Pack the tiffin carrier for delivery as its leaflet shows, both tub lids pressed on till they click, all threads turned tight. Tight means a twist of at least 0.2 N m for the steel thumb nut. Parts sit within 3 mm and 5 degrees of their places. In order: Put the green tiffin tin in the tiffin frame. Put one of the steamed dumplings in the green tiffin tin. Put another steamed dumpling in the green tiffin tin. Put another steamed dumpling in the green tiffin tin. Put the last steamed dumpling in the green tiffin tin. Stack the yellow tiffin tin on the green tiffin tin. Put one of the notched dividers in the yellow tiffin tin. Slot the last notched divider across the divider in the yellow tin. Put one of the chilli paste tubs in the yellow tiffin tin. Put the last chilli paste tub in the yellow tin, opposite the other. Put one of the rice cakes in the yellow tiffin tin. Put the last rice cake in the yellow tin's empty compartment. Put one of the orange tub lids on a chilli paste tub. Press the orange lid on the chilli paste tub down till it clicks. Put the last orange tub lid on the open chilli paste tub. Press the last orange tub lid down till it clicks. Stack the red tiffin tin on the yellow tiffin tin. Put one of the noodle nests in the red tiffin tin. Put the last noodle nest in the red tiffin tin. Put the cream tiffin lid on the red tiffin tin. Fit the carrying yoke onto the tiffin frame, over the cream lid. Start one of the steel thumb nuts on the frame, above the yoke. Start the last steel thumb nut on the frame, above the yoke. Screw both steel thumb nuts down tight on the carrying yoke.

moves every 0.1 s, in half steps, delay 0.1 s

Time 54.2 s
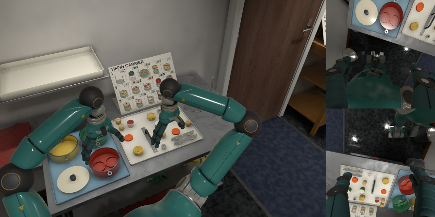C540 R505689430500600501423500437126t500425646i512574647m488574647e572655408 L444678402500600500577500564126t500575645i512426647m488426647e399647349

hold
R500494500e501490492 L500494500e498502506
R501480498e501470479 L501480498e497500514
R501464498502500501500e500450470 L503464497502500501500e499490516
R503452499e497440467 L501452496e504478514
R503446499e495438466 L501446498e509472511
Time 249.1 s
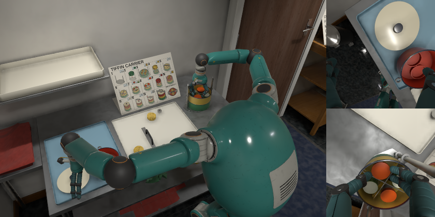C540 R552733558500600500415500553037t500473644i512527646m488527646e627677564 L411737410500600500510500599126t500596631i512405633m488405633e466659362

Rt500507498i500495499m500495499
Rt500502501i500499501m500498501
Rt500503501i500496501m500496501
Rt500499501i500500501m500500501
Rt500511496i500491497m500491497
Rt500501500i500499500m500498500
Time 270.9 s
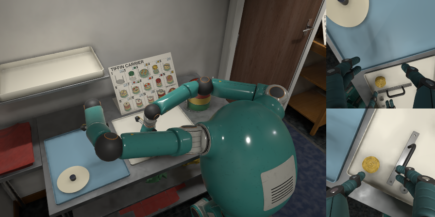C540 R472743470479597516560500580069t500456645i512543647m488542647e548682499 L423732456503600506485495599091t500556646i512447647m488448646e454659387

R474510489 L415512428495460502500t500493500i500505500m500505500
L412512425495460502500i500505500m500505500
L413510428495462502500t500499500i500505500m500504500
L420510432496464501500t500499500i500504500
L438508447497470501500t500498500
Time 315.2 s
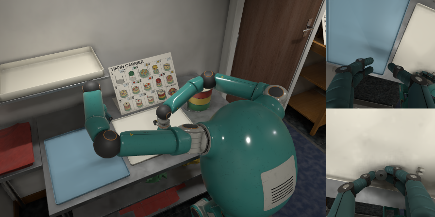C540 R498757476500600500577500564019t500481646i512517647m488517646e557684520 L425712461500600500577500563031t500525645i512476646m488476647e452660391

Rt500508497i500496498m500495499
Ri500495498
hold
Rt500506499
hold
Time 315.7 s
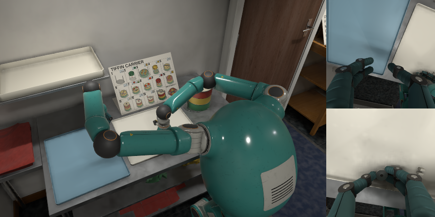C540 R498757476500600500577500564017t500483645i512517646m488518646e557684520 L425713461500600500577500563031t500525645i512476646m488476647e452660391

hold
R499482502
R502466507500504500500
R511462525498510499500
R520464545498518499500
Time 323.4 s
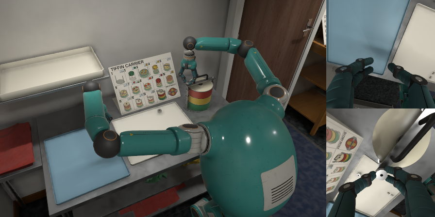C540 R535710558501600497590498457017t500483645i512517646m488517646e609659553 L425713461500600500577500563031t500525645i512476646m488476647e452660391

hold
hold
R500502500501546498500
R502502501501592498500
R502502501503608499500
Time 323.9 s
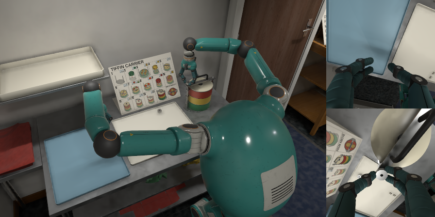C540 R535711558501600497583498444017t500483645i512517646m488517646e609659553 L425713461500600500577500563031t500525645i512476646m488476647e452660391

R502502501503608499500e506480496
R502502501501610498500
R502502501501612498500
R502502501501610498500
R500502500501602498500t500504498i500497499m500496498
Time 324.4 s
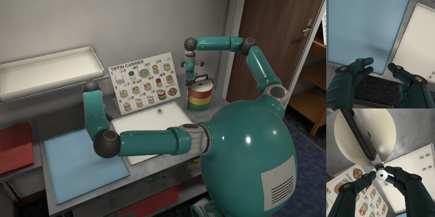C540 R536711559500600499494499400017t500483645i512517646m488517646e610654552 L425713461500600500577500563031t500525645i512476646m488476647e452660391

R500502500501562498500t500502500i500499500m500499500
R500502500501520498500t500499500i500501500m500501500
R500502500500504500500t500498500i500502500m500502500
Rt500497500i500504500m500503500
Rt500497500m500503500
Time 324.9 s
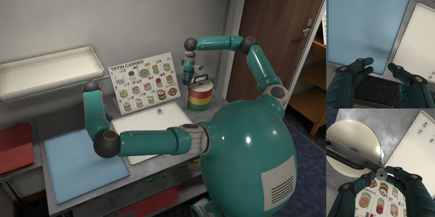C540 R536711558500600500447500415020t500481646i512518647m488519646e610653551 L425713461500600500577500563031t500525645i512476646m488476647e452660391

Ri500503500
Rt500498500i500501500
Rt500498500
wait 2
R500478500
R496460501500496500500i500501500m500501500
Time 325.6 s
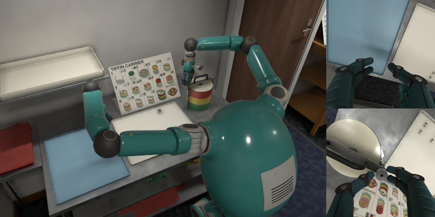C540 R536710559500600499447500415027t500477646i512522647m488521646e610653551 L425713461500600500577500563031t500525645i512476646m488476647e452660391

R483466500500484500500
R468488502500470500500t500498500i500502500m500502500
R451502502500454500500i500501500
R439510498500440500500t500498500i500502500m500502500
R439522494500434500500
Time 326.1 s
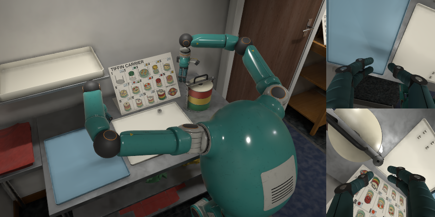C540 R528705559500600499473499404031t500475646i512523647m488523646e603652549 L425712461500600499577500563031t500525645i512476646m488476647e452660391

R442534491502434501500t500498500i500502500m500502500
R445544487501434503500
R448554486501434503500t500498500i500502500m500502500
R453562484501434503500
R455564483500434500500t500498500i500502500m500502500
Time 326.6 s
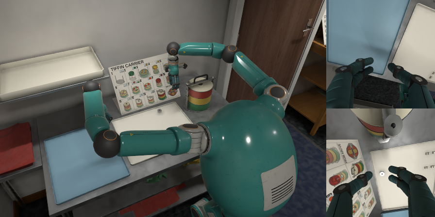C540 R512717556500600500536499407036t500473646i512526647m488526646e587661545 L425713461500600499577500563031t500525645i512476646m488476647e452660391

R457566483500434500500t500499500
R458568481501434503500t500498500i500502500m500502500
R459564484501434503500
R461560484501434503500t500498500i500502500m500502500
R462558487501434503500
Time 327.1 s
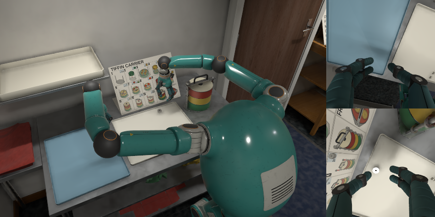C540 R500735552501600500584499446040t500471646i512528647m488528647e574673539 L425712461500600499577500563031t500525645i512476646m488476647e452660391

R463554490502436501500
R469544491500450500500
R477532492500464500500
R489518496502482501500
hold
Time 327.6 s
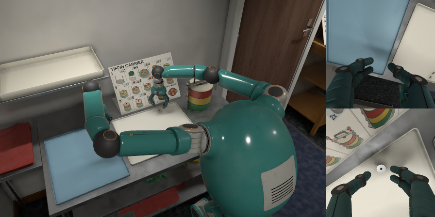C540 R492747549501600500600499490042t500470646i512529647m488529647e564683530 L425713461500600499577500563031t500525645i512476646m488476647e452660391

hold
hold
hold
R500512500499500502500t500503500i500498500m500499500
R501524498t500506499i500495499m500496499
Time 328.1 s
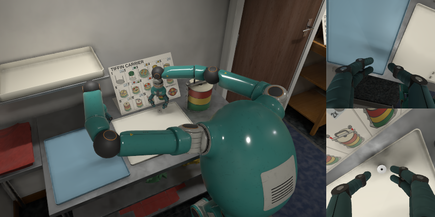C540 R492747549500600501600500491042t500470646i512529647m488529647e564683529 L425713461500600500577500563031t500525645i512476646m488476647e452660391

R503530499t500501500i500499500m500499500
R501530498498498499500t500504499i500496499m500496500
R501530498t500502500i500497500
R500524500i500499500m500499500
R499514502t500505499i500496499m500497499
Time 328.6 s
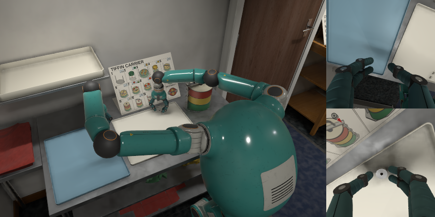C540 R492756549500600500600500491032t500475645i512525646m488525646e564688529 L425713461500600500577500563031t500525645i512476646m488476647e452660391

R500504500t500501500i500499500m500499500
Rt500503499i500497499m500497499
Rt500500501i500500501m500500501
Rt500503500i500498500m500498500
Rt500505501i500495501m500494501
Rt500504500i500490500m500489500
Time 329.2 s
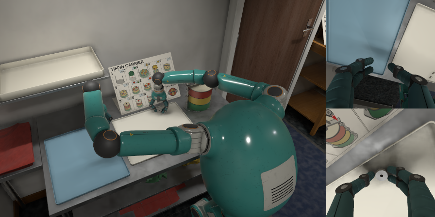C540 R492757549500600500600500491026t500479645i512522646m488523646e564689529 L425713461500600500577500563031t500525645i512476646m488476647e452660391

Rt500504500i500496500m500494500
Rt500500501i500495500m500501500
Rt500503499i500499499m500498499
Rt500507497i500497498m500495498
Rt500506498i500498499m500495499
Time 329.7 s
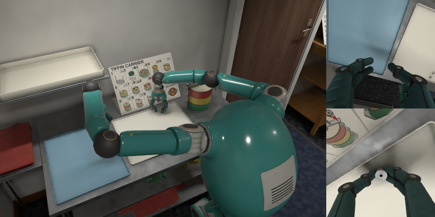C540 R492757549500600500600500491019t500481646i512517647m488518647e564689529 L425713461500600500577500563031t500525645i512476646m488476647e452660391

Ri500497499
Rt500504499
Ri500496499
hold
R500498500 L503500503500498500500
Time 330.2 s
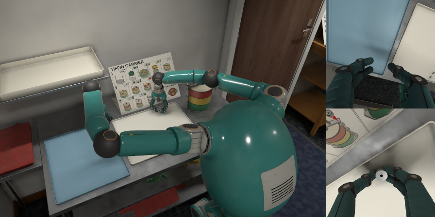C540 R492757549500600500600500491018t500482645i512517646m488518647e564689529 L425713461500600500577500563031t500525645i512476646m488476647e452660391

R502480501 L524498521500488500500
R505460504 L548494544500474500500
R520448511499502502500 L570492562500464500500
R535442516 L584494575500456500500
R546428526500502500500t500505498m500495498 L588492581500452500500
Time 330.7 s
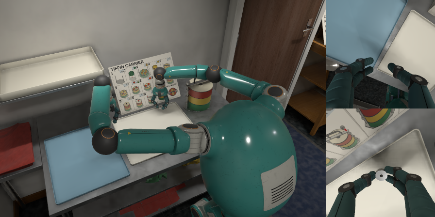C540 R494749550499600500600501491018t500482645i512517646m488517647e567684533 L435711469500600500565500576031t500525645i512476646m488476647e450662396

R553414531501504498500 L588490581500452500500
R557406532e555436536 L588490581500452500500e486514590
R556404534498502499500 L588492581501452498500
R555406536 L588490581501452498500
R557408537t500506498i500496499 L588492581498450499500
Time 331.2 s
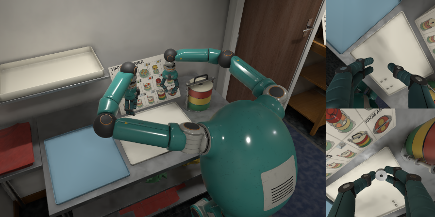C540 R510723559499600500599501488017t500482645i512516646m488517647e583668545 L462709494500600500521500598031t500525645i512476646m488476647e445666420

R565412537501502498500 L590492582500450500500
R574418536 L590490582500452500500e526496608
R584432533500502500500 L588490581501452498500e536486603
R595444531 L590490582503452499500
R603460525498502499500 L590490582502452501500e553474592
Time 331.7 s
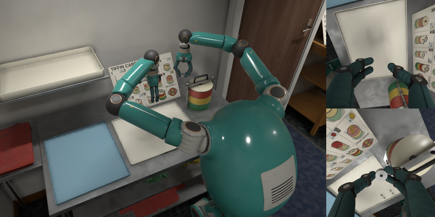C540 R531701568499600500599501487017t500482645i512516646m488517647e601656550 L488706516500600499475501597031t500525645i512476646m488476647e451666451

R609472521499504497500 L590492582500450500500e564470592
R612484519 L588490581500452500500e571476588
R612492519500502500500 L590490584501452498500e579482584
R606512517 L590492584503452499500
R594522515498502499500 L588490583502452501500
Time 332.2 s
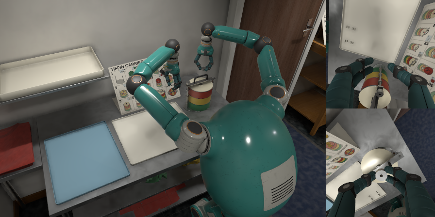C540 R562696573499600500599501484017t500482645i512516646m488517647e629654553 L513704539500600499434501575031t500525645i512476646m488476647e470660476

R568530511499502497500 L585494578500454500500
R540528507501502498500 L577494571502460501500
R518518504 L559496556502468501500
L540498537503478499500
R500500500 L519500517503488499500
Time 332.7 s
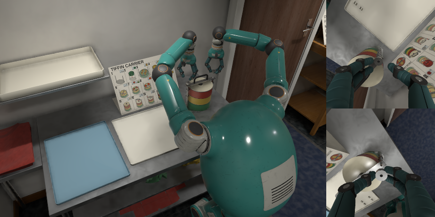C540 R575702575500600500599501483017t500482645i512516646m488517647e645657552 L534702557500600499411500546031t500525645i512476646m488476647e497658492

hold
hold
L500500500
hold
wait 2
R500514506497500501500
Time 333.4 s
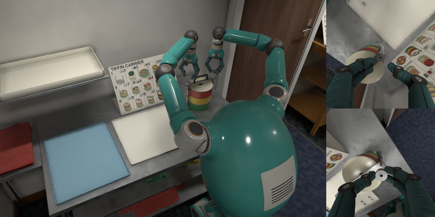C540 R575702575500600500599500483017t500482645i512516646m488517647e645657552 L536702559500600500410500543031t500525645i512476646m488476647e501658493

R501530511e502504501
R502534507e504506501
R501524503
R502514501
hold
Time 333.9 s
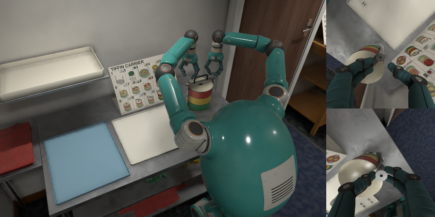C540 R575708577499600499599501483017t500482645i512516646m488517647e646659552 L536702559500600500410500543031t500525645i512476646m488476647e501657493

R500500500
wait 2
R500500500
R500502500498500499500
R500506500
R500508500
R500508500
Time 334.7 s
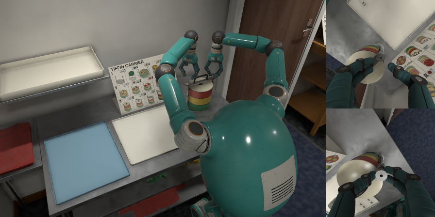C540 R576710577500600498599500483017t500482645i512516646m488517647e645659553 L536702559500600500410500543031t500525645i512476646m488476647e501658493

R500506500
R500504500
hold
hold
R500502500500546500500
R500502500501594498500
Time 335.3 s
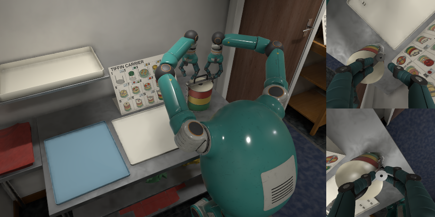C540 R576711577500600499599500483017t500482645i512516646m488517646e646660553 L536702559500600500410500543031t500525645i512476646m488476647e501658493

R500502500501608498500
R502502501501608498500e501490496
R502502501501610498500
R502502501501610498500
R502502501501608498500e501490496
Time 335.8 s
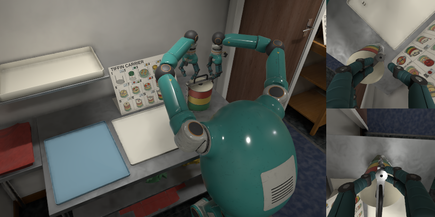C540 R576711577500600500541500409017t500482645i512516646m488517646e646658552 L536702559500600500410500543031t500525645i512476646m488476647e501658494

R502502501501602498500t500505498i500497499m500496499
R500502500500564500500t500502500i500499500m500499500
R500502500500522500500t500499500i500501500m500501500
R499502502500504500500t500498500i500502500m500502500
Rt500497500i500504500m500503500
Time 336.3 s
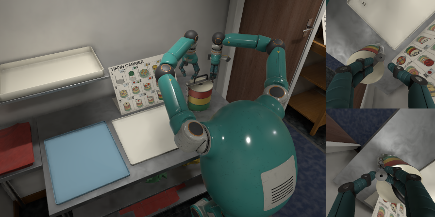C540 R576711577500600500473500404018t500482645i512517647m488518647e646656551 L536702559500600500410500543031t500525645i512476646m488476647e501658493

Rt500497500m500503500
R500500500i500503500
hold
Rt500499500
Ri500501500m500501500
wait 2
R500496500500450500500i500499500m500499500 L495524496t500499500i500501500m500502500
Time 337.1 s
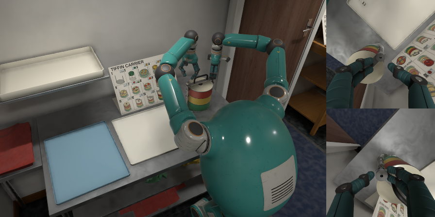C540 R576711577500600500473500404027t500477645i512522647m488522647e646656552 L536702559500600500410500543031t500525645i512476646m488476647e501658493

R500494500498402499500m500499500e497502501 L492548491t500495499i500504499m500505499
R498498499498390499500 L494550494498502499500t500499500i500501500m500501500
R498500499500392500500 L499536497t500496499i500503499m500504499
R500500500499394502500 L501520498500500500500t500500501i500500501m500501500
R498500499499392502500i500501500m500501500e499506502 L500508500t500497499i500502499m500503499
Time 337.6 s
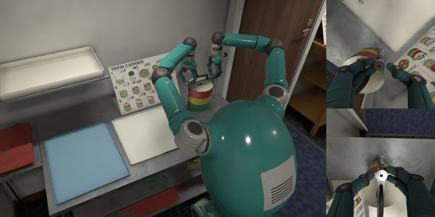C540 R576711577501600500557499418026t500477645i512521647m488521647e645658552 L535712557500600500410500543025t500521644i512479646m488480646e497663493

R499500497502392501500 Lt500502501i500500501m500499501
R499500497502398501500t500504500i500496500m500496500 Lt500498501i500503501m500503501
R500500500500436500500t500505500i500495500m500495500 Lt500497501i500503501m500504501
Ri500495500m500495500 Li500505500m500504500
Rt500503499i500498499m500498499 Lt500499499i500501499m500502499
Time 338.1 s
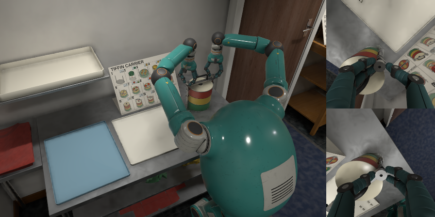C540 R576711577500600500599500483020t500481646i512518647m488518647e646660553 L535712557500600500410500543020t500519646i512481647m488481647e496663493

R500500500500500500500t500506497i500496498m500495498 Lt500496498i500503499m500504498
Rt500508497i500495498m500494498 Lt500497498i500501499m500503498
Rt500506498i500497499m500495498 Lt500496498i500503499m500504498
R500498500500502500500t500506498i500496499m500495498 L500500500500502500500m500505498
R500498500500512500500 L500498500500512500500t500496499i500504499
R500500500500550500500t500507498 L500498500500548500500t500495498i500505498m500507498
R502500501500588500500e504488495 L500500500502588501500t500494498
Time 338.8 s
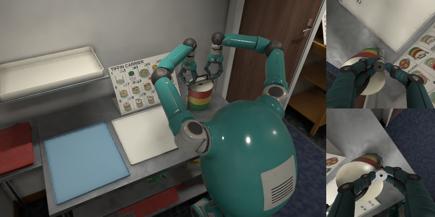C540 R576711577500600500597500475017t500482645i512516646m488517646e645660553 L535713557500600500414500551018t500518644i512483646m488482646e496663493

R502498501500606500500 L500498500502606501500
R502498501500610500500m500495499 L500498500502610501500t500493498i500505499
R502500501500610500500t500508497i500496499m500494498 L502500501500610500500t500492498m500508498
R502500501499610497500t500509497i500495499m500493498e497488497 L502498501500610500500t500492497
R502500501499608497500i500494498m500492497 L500500500502608501500t500491497i500506498m500508498
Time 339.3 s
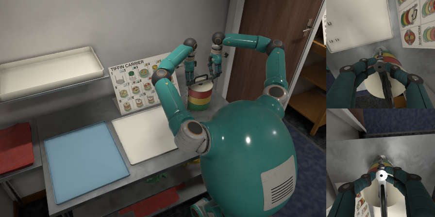C540 R576711577500600500530500405017t500482645i512516646m488517646e646658552 L535713558500600500497500600017t500517645i512484646m488483646e497665494

R502500501500598500500t500507497i500496498m500494498 L501500498502598501500t500493498i500505499m500506498
R502500501500558500500t500502499i500498499m500498499 L501498498500558500500t500498499i500501499m500502499
R500500500500510500500t500499500i500501500m500501500 L500500500500510500500t500501500i500499500m500499500
R500498500500454500500t500497500i500502500m500502500 L500500500500456500500t500502500i500497500m500497500
R500500500500412500500t500497500i500502500m500502500 L498500499500412500500i500497500
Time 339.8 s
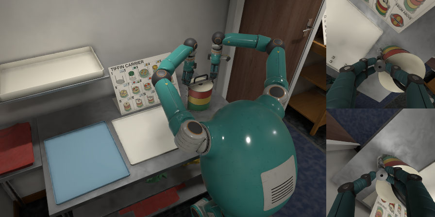C540 R576711577500600499482500402019t500482645i512517646m488519646e646656552 L535713558500600500545500589019t500519645i512483646m488482647e497666494

R498500499500396500500e499506502 L498500499500394500500
R498500499500392500500 L498500499498392499500m500499500
R498500499499392502500 L498500499498392499500
R498500499499392502500t500503500i500497500m500497500e502504501 L498500499498392499500t500497500i500503501m500504500
R499500497502392501500t500504500m500496500 L500500500498392499500t500498499i500501500m500502499
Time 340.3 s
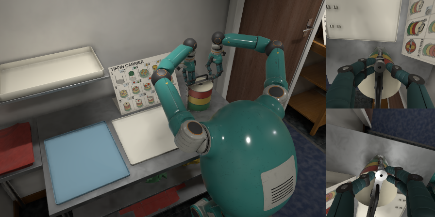C540 R576711577500600499573499431023t500479645i512519646m488520646e645659552 L535713557500600500449500586023t500520645i512481646m488480647e496664494

R499500497502400501500t500499500i500501500m500501500 L500500500500400500500t500494498i500503499m500505498
R501502498500438500500t500503499i500498499m500499499 L500500500499440502500t500491497i500506498m500508498
R500500500500488500500t500507497i500495498m500496498 L500498500500490500500t500491497i500506498m500508498
R499498502500546500500t500508497 L500500500500546500500i500507498m500509497
R501498503500590500500t500503499i500498500m500498500 L500500500500588500500t500495499i500504499m500506498
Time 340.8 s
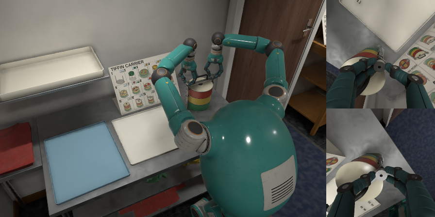C540 R576711577500600500597500475018t500482645i512516645m488518645e646660553 L535713557500600500414500551017t500517644i512483646m488482646e496663493

R502498501500606500500t500504499m500497500e499486496 L502498501500606500500
R502498501500610500500i500497499m500496499 L502500501502610501500
R502500501500610500500t500506498i500496499 L500500500502608501500t500493497i500505498
R502500501500610500500t500507497i500495498m500495498 L500500500500608500500t500492497m500507498
R502500501498608499500m500494498 L500500500500608500500i500505498
